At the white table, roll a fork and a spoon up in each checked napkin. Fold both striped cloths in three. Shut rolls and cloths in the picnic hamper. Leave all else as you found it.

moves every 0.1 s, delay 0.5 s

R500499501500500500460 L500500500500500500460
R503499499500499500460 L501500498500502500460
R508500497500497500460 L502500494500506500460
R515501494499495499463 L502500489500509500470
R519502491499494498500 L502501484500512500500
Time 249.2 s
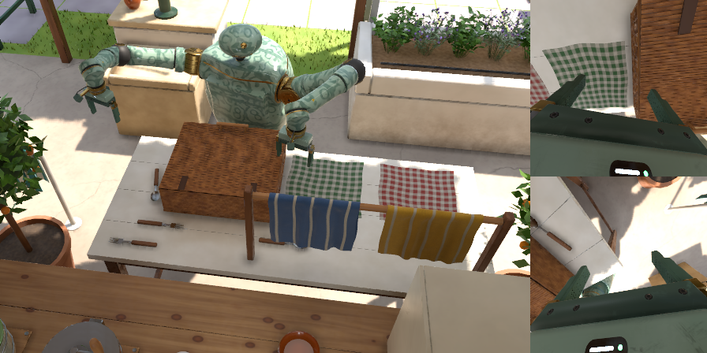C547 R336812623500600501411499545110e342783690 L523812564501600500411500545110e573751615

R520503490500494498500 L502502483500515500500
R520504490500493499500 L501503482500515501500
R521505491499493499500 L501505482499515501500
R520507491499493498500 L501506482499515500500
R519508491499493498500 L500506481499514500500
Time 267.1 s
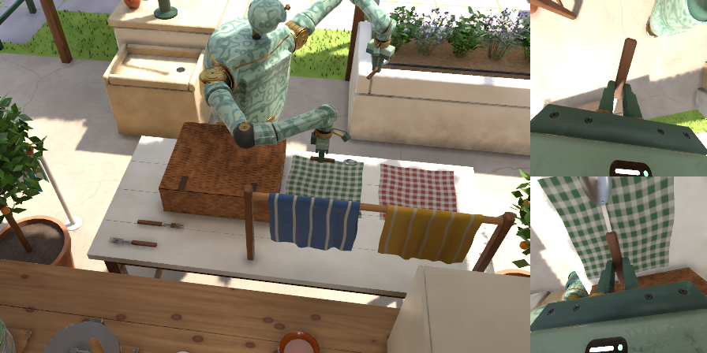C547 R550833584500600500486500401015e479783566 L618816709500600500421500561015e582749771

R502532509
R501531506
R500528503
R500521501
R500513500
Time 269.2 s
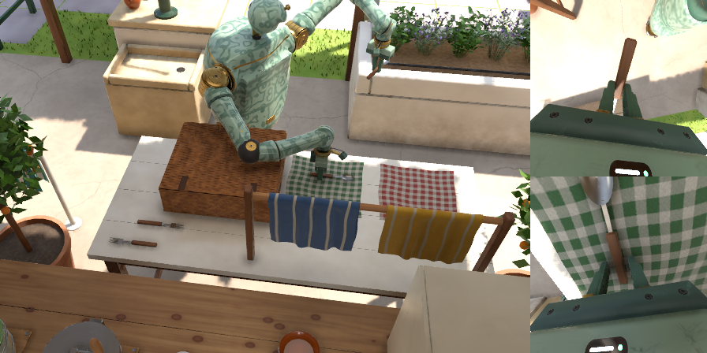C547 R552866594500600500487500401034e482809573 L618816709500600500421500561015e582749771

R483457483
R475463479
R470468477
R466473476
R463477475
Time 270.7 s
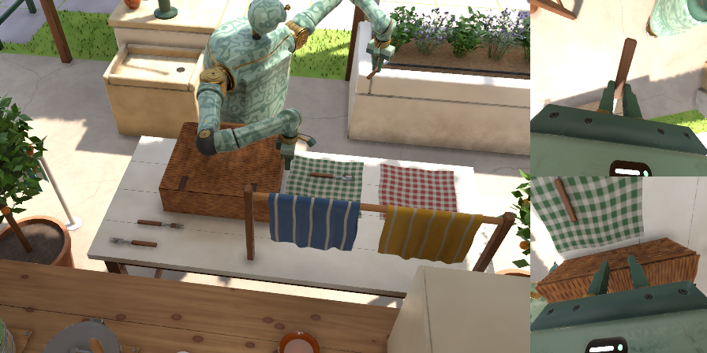C547 R515825569500600500487500401034e444784558 L618816709500600500421500561015e582749771

R452499486
R453499486
R453499486
R453499486
R453500486
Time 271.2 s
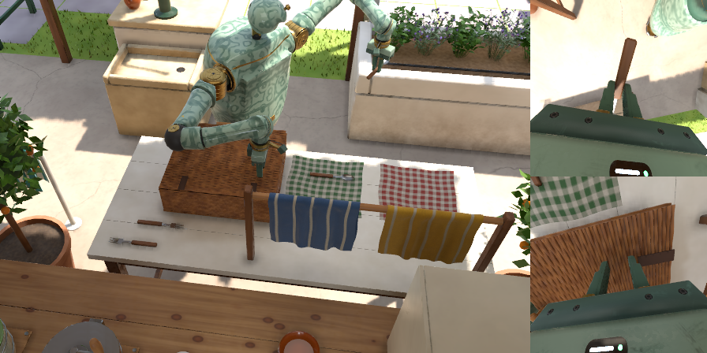C547 R489824559500600500487500401034e418782563 L618816709500600500421500561015e582749771

R453500487
R453500487
R453501487
R452501486
R453502487
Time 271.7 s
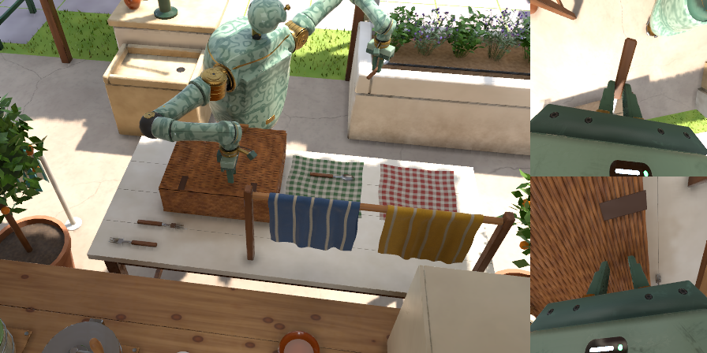C547 R463824551500600500487500401034e395779575 L618816709500600500421500561015e582749771

R453502488e485497523
R453503488499500500500e488499520
R453504488
R452504488
R452505489
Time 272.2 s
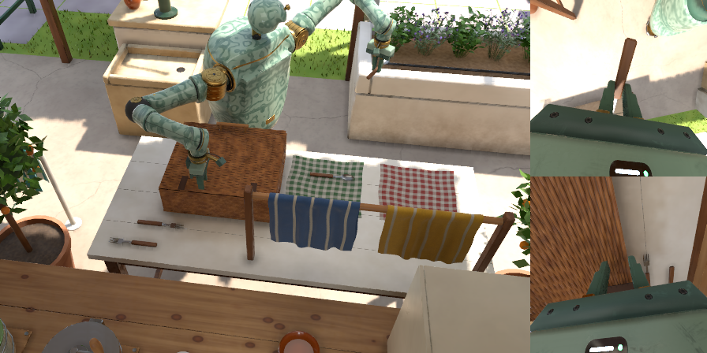C547 R439824544500600501487501401034e381774590 L618816709500600500421500561015e582749771

R453507490
R453509490e497501506
R454512492e497504506
R460522494e498507503
R467533495e499511501
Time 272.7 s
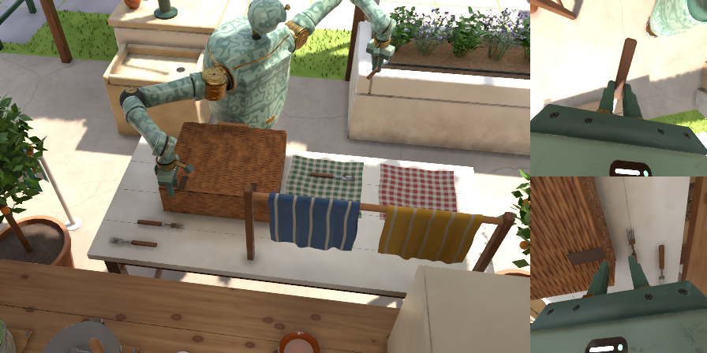C547 R410827537500600500487500401034e375772601 L618816709500600500421500561015e582749771

R475538496
R480538498
R487530499
R492519500
R496509500
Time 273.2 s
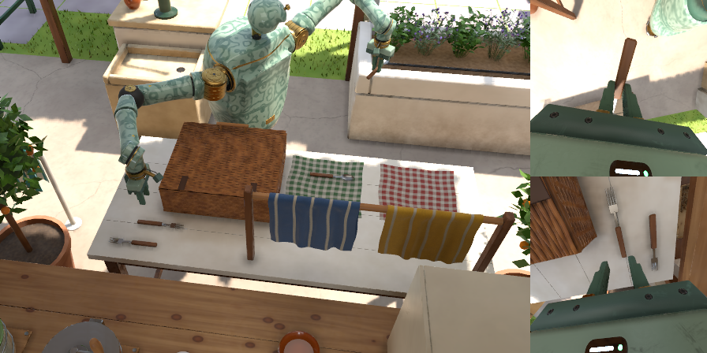C547 R385834533500600500487500401034e374773604 L618816709500600500421500561015e582749771

hold
hold
R500499500500500499500
hold
hold
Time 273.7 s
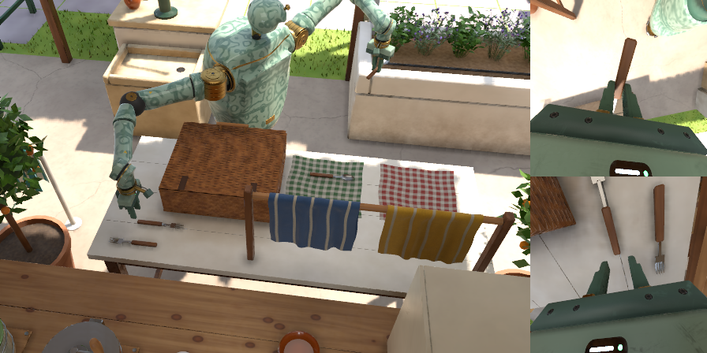C547 R375851532499600500487500401034e374779602 L618815709500600500421500561015e582749771

hold
hold
R501500500
hold
hold
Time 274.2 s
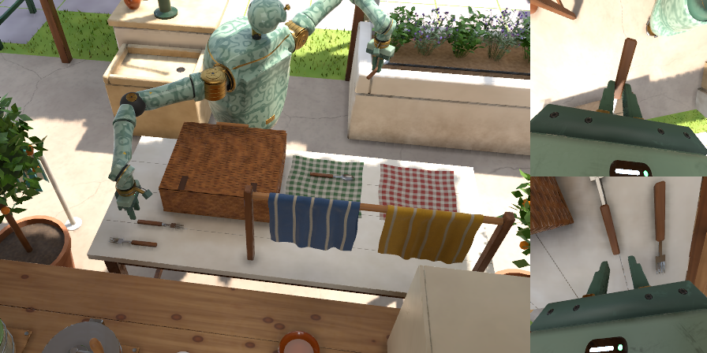C547 R374852532500600500487500401034e374779602 L618816709500600500421500561015e582749771

hold
R503503501
R505507501
R507511501
R508514501
R506516501500501500500e501509498
R504517501
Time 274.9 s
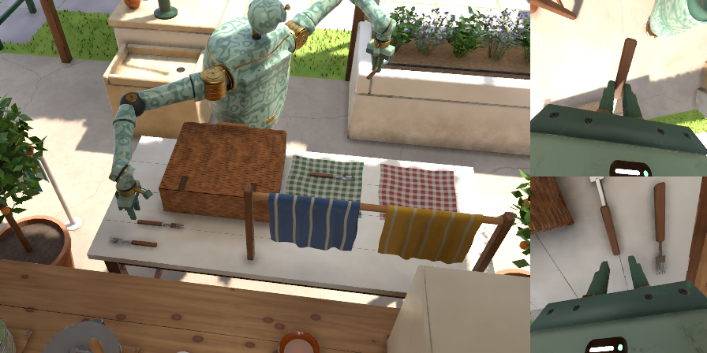C547 R375852531500600500487500401034e374779602 L618816709500600500421500561015e582749771

R502517501
R500515500
R499511500
R500507500
R500504500
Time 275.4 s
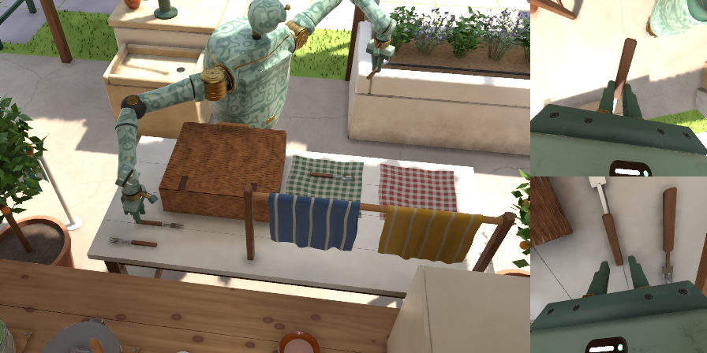C547 R378859532500600500486500401034e375781601 L618816709500600500421500561015e582749771

hold
hold
R500499501499500500492
hold
R500499501500500500492
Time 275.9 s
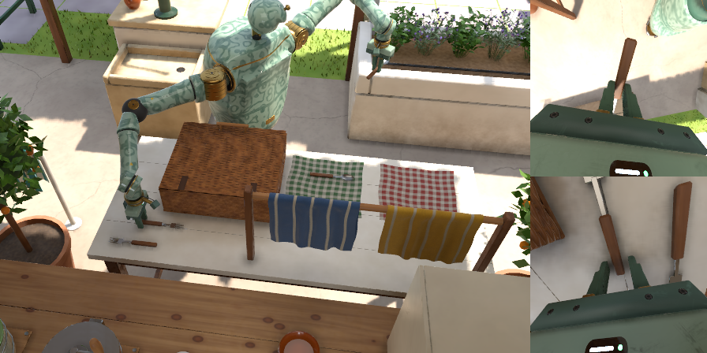C547 R379865532500600500486500401034e375784600 L618816709500600500421500561015e582749771

hold
R500500500500500500492
hold
hold
hold
R499500500500500500494
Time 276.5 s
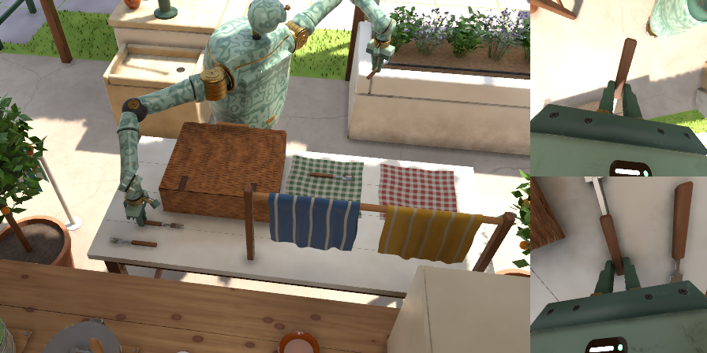C547 R379866532500600499486499401018e375784600 L618816709500600500421500561015e582749771

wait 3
R500488498
R500475497500499500500
R500464498e497490505
R500455498501498500500e498488504
R503451500501497500500
R506452501500496500500
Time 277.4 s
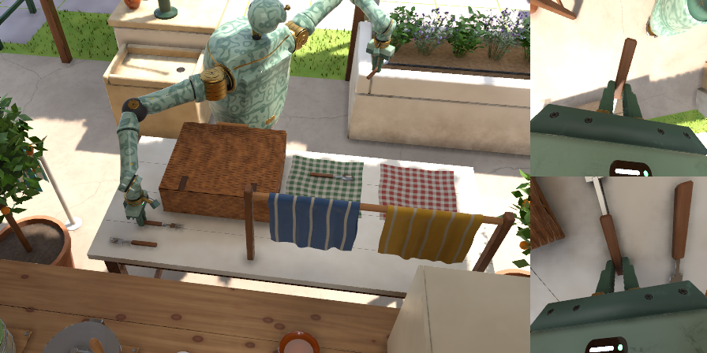C547 R379866532500600500486500401015e375784600 L618816709500600500421500561015e582749771

R511454503500495500500
R515458504501493500500
R517472504501488500500
R519487504500484500500e500497501
R521494505500483500500
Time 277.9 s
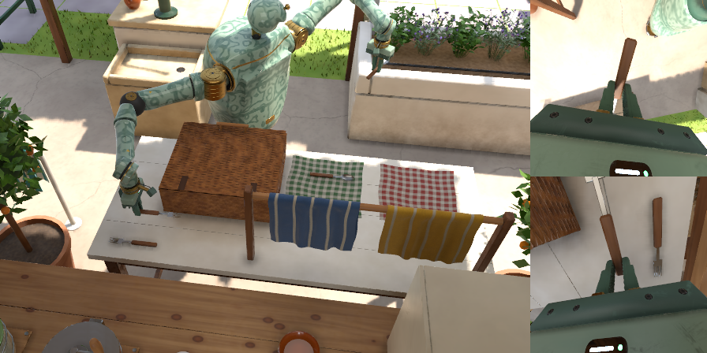C547 R379845531500600500489500401015e374777602 L618816709500600500421500561015e582749771

R524495505500482499500
R527495505500482499500
R530496506500482500500
R532496507500482500500
R533496507500482500500
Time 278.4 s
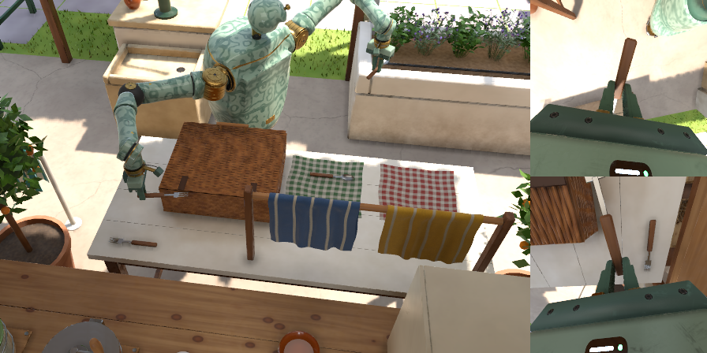C547 R387828533499600500508500400015e374770604 L618816709500600500421500561015e582749771

R535497507500483500500e504503491
R537497507500483499500
R538497508501482499500
R539497508501482500500
R540498508500483500500
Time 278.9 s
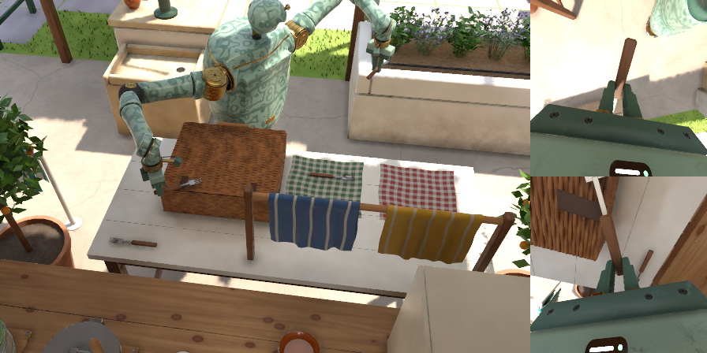C547 R403825535500600500541500409015e375769603 L618816709500600500421500561015e582749771

R541498509500482500500
R541498509500482499500
R542498509500482499500
R541499510500483500500
R541499510500483500500
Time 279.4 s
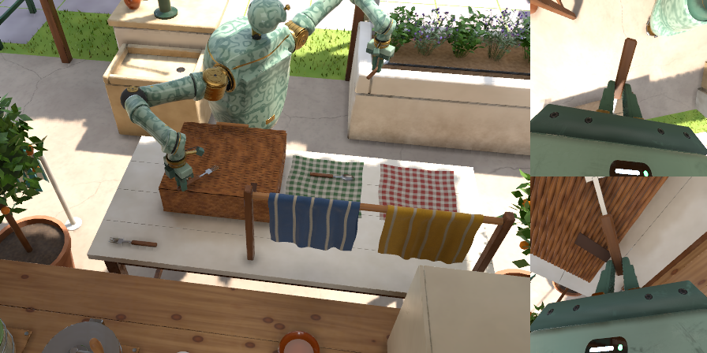C547 R421824539500600500566501425015e378769596 L618815709500600500421500561015e582749771

R541499509500482499500
R541499509500482499500
R539499510500483500500
R538500511500483500500
R539500511500482500500
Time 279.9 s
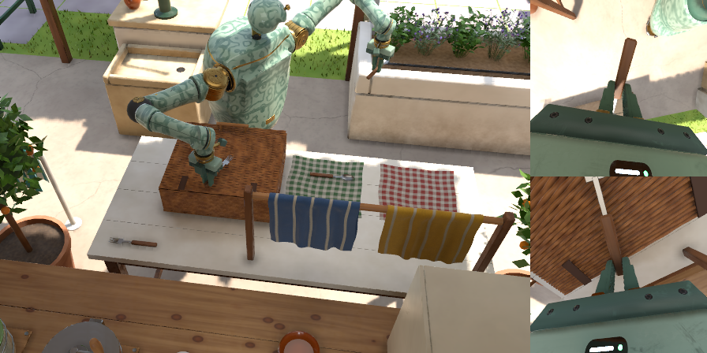C547 R447823544499600500589501455015e386772584 L618816709500600500421500561015e582749771

R540500511500482500500e534511480
R541500511500482499500
R542499512500482499500
R543500514500483500500
R545500513500483500500
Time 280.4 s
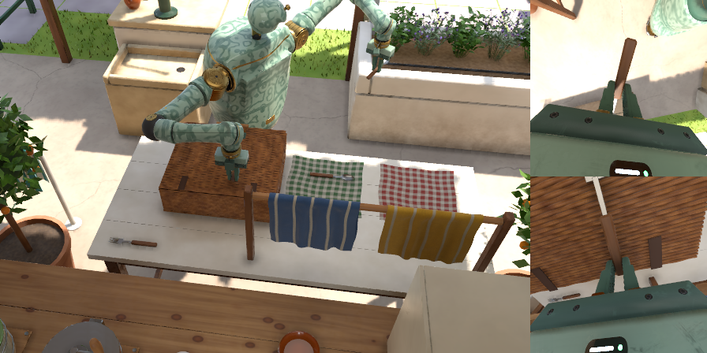C547 R469823550500600500599500487015e401781571 L618816709500600500421500561015e582749771

R545500514500482499500
R545501515500482499500
R545501516500482499500
R545501516500483499500
R544501516500483499500
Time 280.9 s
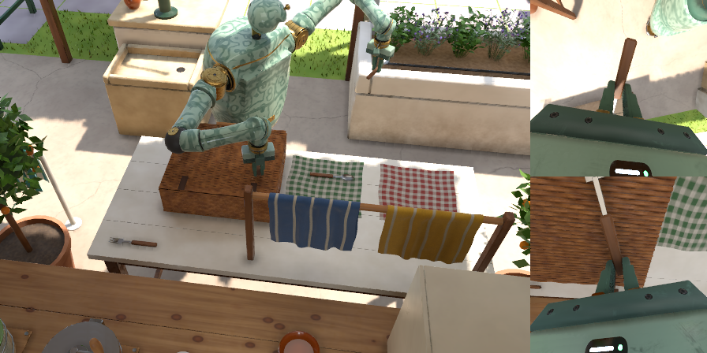C547 R492823556499600500598501521015e423786561 L618816709500600500421500561015e582749771

R543501517500482499500
R542501517500482499500
R542502518500482499500
R540502519500483499500
R538503519500483499500
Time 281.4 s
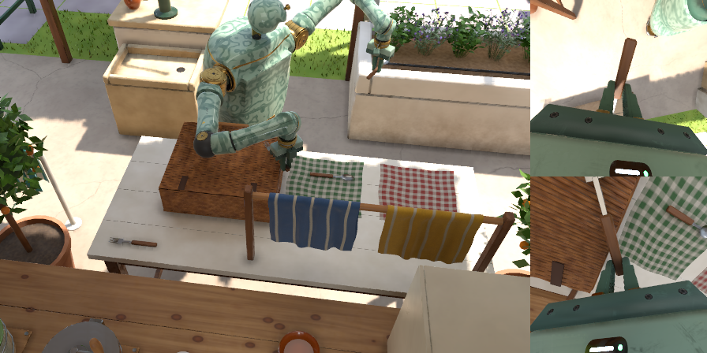C547 R518824565499600500585501552015e448787558 L618816709500600500421500561015e582749771

R536503519500482499500
R535503520500482499500
R533507522500483500500e532502518
R532512524501484500500e531507520
R529521524501487499500
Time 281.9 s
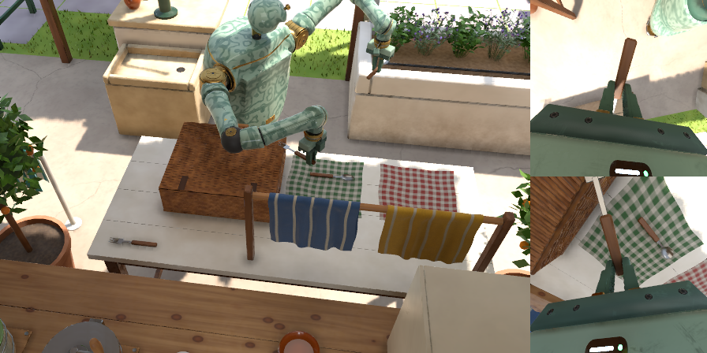C547 R541825574499600500563501578015e471785562 L618816709500600500421500561015e582749771

R526529523500489499500
R521537521500489499500
R517541518500489499500
R510543512500492499500
R503542507501496499500
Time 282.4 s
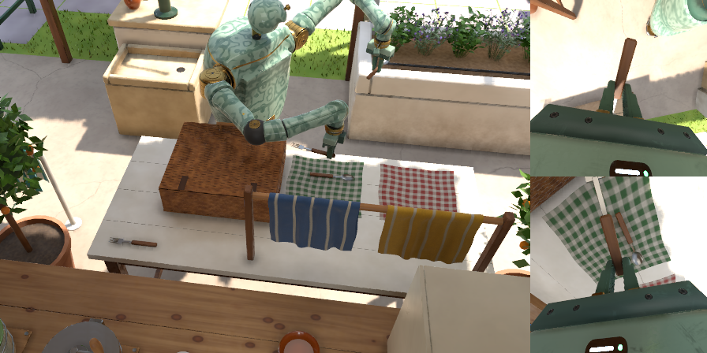C547 R558828585499600500537501593015e490784572 L618816709500600500421500561015e582749771

R500533503
R499521501
R499509500
R499503500
hold
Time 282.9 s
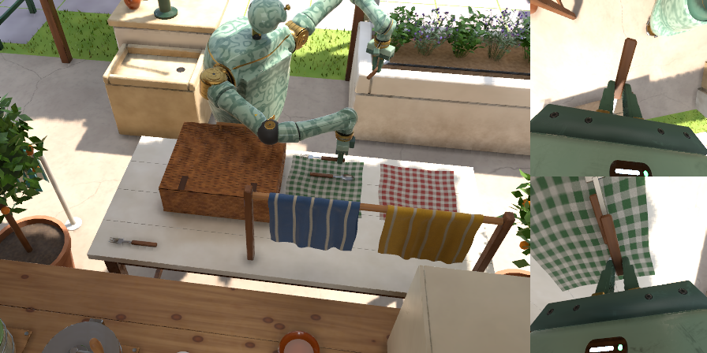C547 R571848597499600499514501599015e500794582 L618816709500600500421500561015e582749771

hold
R498501500
R496503500
R495506500
R496508499499500500500
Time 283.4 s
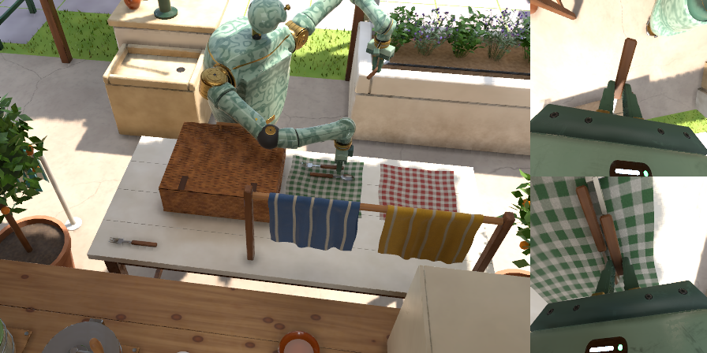C547 R571859598500600500513500599015e499801584 L618816709500600500421500561015e582749771

R497510499
R498510500
R499507500
R500504500
hold
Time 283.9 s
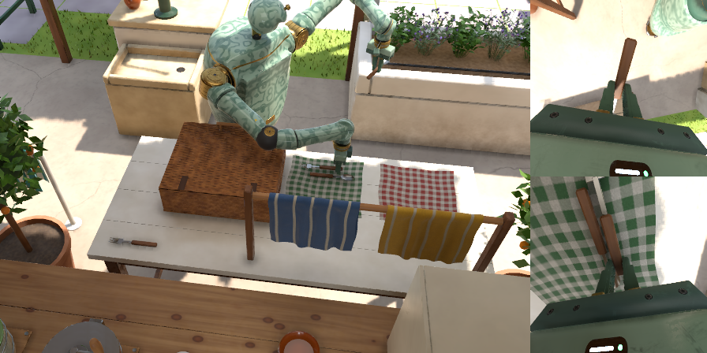C547 R570860598500600500513500599015e498802583 L618816709500600500421500561015e582749771

hold
hold
hold
hold
R499499500
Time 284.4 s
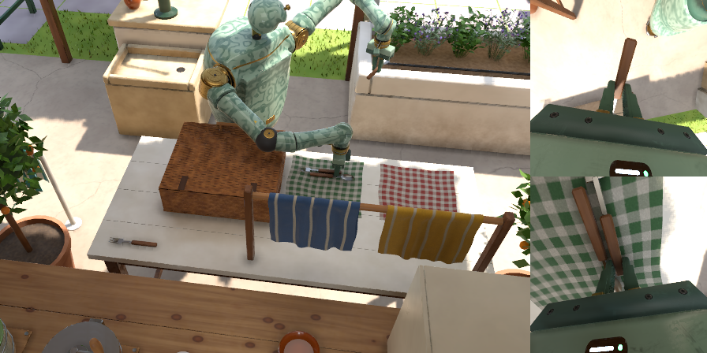C547 R569865597500600499513501599015e498804583 L618816709500600500421500561015e582749771

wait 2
R499498501500500500510
R500497501500500500505
R500495500
R500493500
R499492500
R499491500
R500492501
R500493501
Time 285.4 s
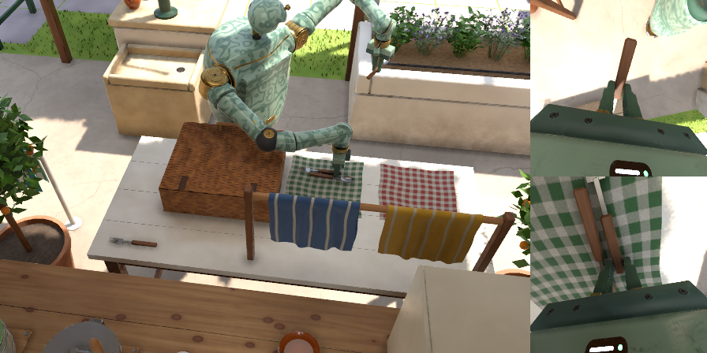C547 R569865597500600499513501599020e498804583 L618816709500600500421500561015e582749771

R500494500
R499496499
R499498500
hold
hold
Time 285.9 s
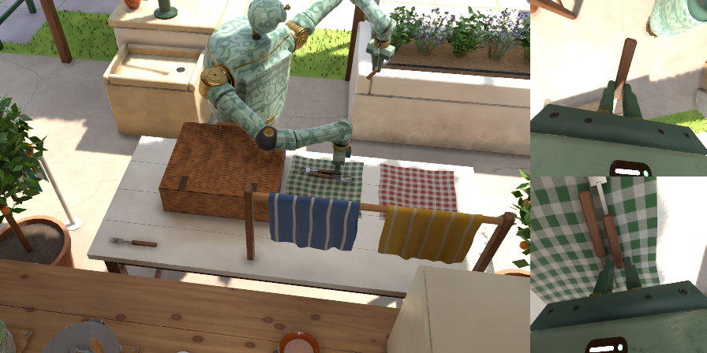C547 R569860597500600499513501599020e498802582 L618816709500600500421500561015e582749771

R498488499500500500514
R496476497501502500500
R491465494501504500500
R485459490500507500500
R477460486500511500500
R470464484500513501500
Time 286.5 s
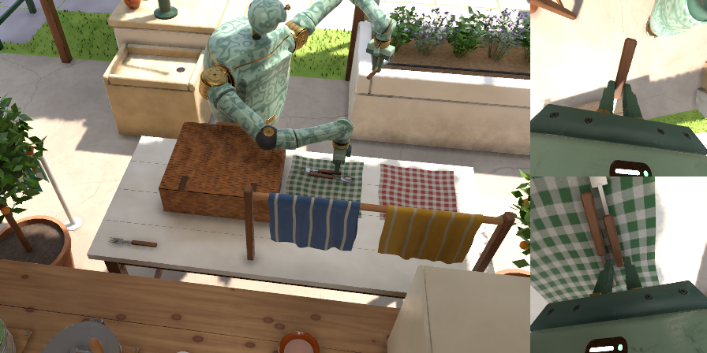C547 R569859597500600499513501599020e498801582 L618816709500600500421500561015e582749771

R464469482500514501500
R461474481500515501500
R459479480500515501500
R458483480500516500500
R458490480501517500500
